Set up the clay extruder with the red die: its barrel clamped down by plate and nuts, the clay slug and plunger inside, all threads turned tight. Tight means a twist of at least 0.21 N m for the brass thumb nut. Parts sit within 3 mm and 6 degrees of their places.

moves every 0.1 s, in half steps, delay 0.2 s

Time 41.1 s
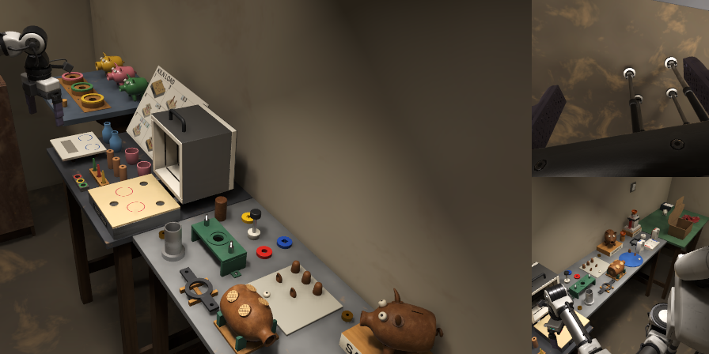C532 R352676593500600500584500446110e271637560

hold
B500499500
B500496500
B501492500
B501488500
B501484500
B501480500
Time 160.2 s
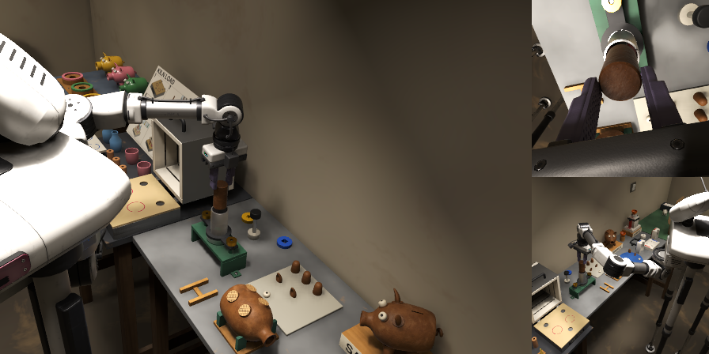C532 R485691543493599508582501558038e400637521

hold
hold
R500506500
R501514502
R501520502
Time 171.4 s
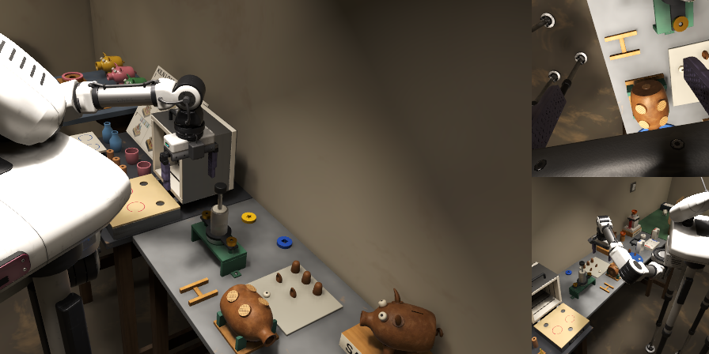C532 R467672516500600500582500558110e379630510

hold
hold
hold
hold
hold
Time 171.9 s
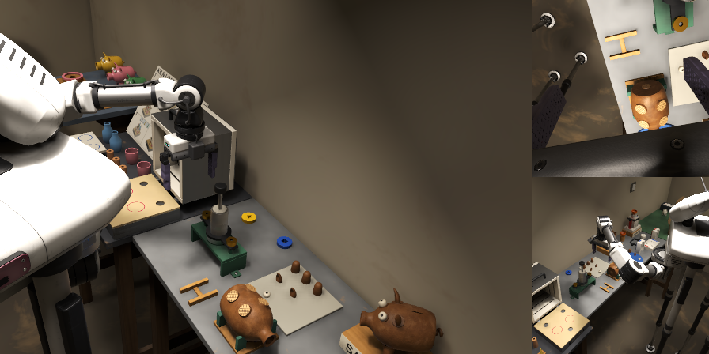C532 R467672516500600500582500558110e379630510

done
